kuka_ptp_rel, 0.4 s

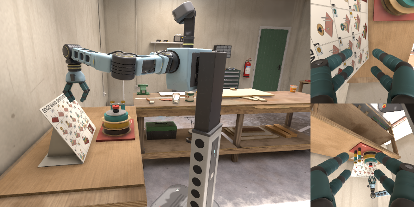R joints 63 97 -56 107 -45 83 17, 388 -333 1167, 7 67 -74, -99 11 0, 46, tips 19 -31 131, 19 31 131, -19 30 131, -19 -31 131. L joints 107 100 -97 99 -91 101 -137, 354 542 1104, -1 0 -100, -73 -69 1, 35, tips 19 25 131, 19 -25 131, -19 -25 131, -19 25 131. Torso joints 792. Base. Camera -480 1018 1322, 58 -77 -26, -80 -60 2

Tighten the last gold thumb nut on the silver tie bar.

END
